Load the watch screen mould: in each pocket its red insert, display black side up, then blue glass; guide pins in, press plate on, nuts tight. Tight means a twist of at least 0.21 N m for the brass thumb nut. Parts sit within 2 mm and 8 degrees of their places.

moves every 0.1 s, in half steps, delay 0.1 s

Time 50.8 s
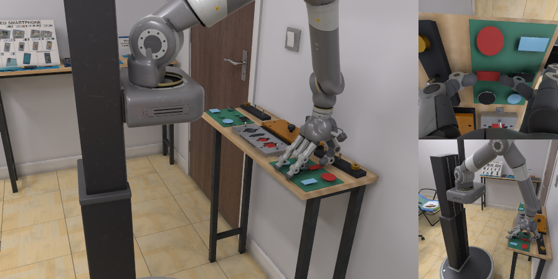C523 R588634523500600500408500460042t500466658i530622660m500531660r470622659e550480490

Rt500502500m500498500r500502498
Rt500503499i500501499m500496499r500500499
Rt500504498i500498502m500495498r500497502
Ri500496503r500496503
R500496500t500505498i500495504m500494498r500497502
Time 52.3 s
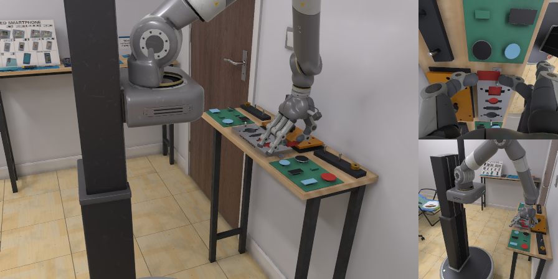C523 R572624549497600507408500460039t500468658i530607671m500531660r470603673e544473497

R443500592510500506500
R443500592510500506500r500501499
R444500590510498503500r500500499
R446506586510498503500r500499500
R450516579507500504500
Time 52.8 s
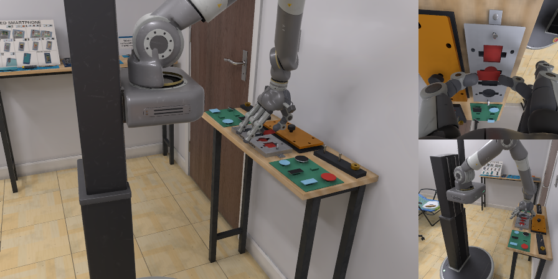C523 R556624574492599515408499460039t500468658i530606672m500531660r470602673e544474509

R464524558505500503500r500495502
R482526531
R494520510r500495502
R498512499
R500506500
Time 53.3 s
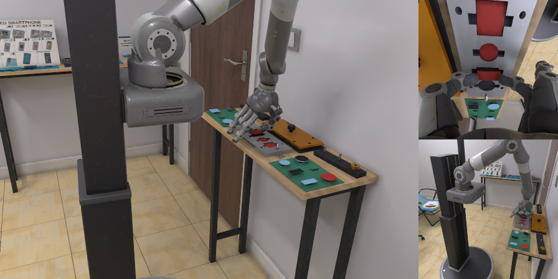C523 R549630585491598518408499460039t500468658i530606672m500531660r470596675e545480519

hold
hold
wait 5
R502504501
R503508499501502503500
R503508499
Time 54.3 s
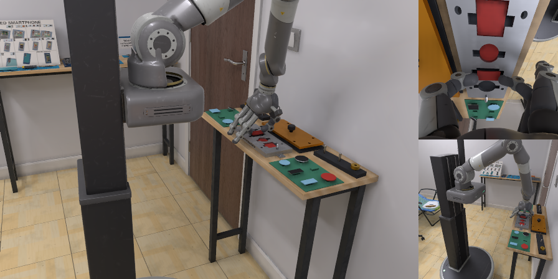C523 R549631585491598518408499460039t500468658i530606672m500531660r470596676e545481519

R502506501500500500500
R502502501
R503500499
hold
R502500497
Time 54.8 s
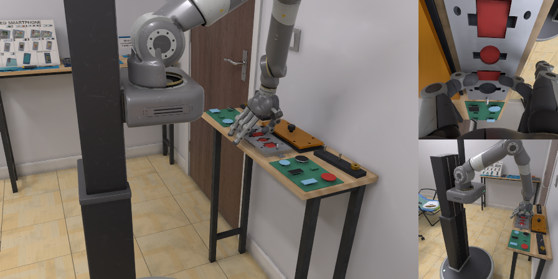C523 R550632585490598518408498460039t500468658i530606672m500531660r470596676e546482519

hold
R501500498
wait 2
R501498498t500503499m500495498
Rt500500499m500499500
R501496498t500498500m500502500e495496504
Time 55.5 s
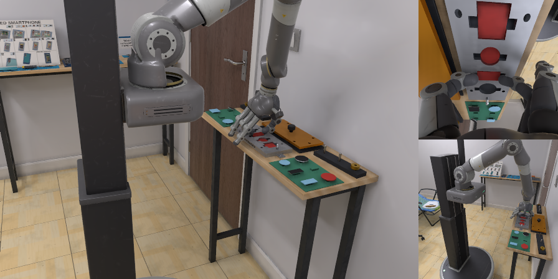C523 R550632585490598519408498460039t500468658i530606672m500531660r470596676e546482518

R500492500t500497500m500503500
R501478498t500495501m500505501
R504464489t500496500i500508495m500503500r500512494
R519464463498502499500i500513490r500520489
R536474433496504500500i500513490r500520488
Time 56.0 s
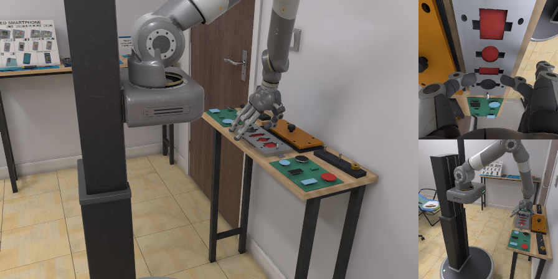C523 R551626583490598518408499461047t500464658i530609670m500535661r470601673e544478516

R549488420494504499500i500510492r500516489
R550498413492506498500i500508493r500511491
R550500413492506498500r500508493
R551500412492506498500i500504497
R552500410492506498500
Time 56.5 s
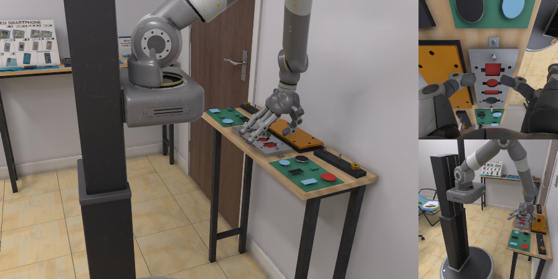C523 R564624560493599513406498465048t500463658i530623658m500535661r470623659e545474502

R551500412493506496500
R550500413493506496500
R550500413492506498500
R551500412492506498500e497500466
R551500412493506496500e497500468
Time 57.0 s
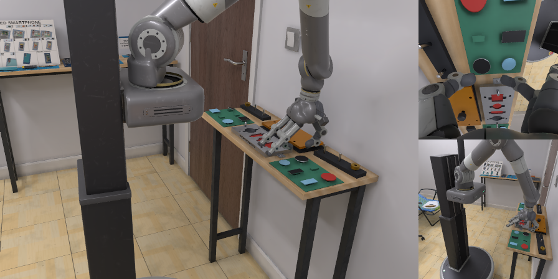C523 R579624535496600507404498471048t500463658i530625657m500535661r470624657e545473489

R550500413493506496500e499502465
R550502413493506496500
R548508417495506497500e505516455
R541512429495504497500e508520458
R525518457
